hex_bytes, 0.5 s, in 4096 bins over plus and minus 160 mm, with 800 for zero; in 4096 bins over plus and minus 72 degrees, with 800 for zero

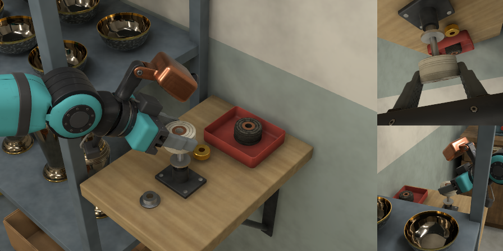R -19 592 691, 71 59 38, -47 0 88, 56. Camera 708, 0 64 77, 100 1 0

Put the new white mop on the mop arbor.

8787FF858800800800946
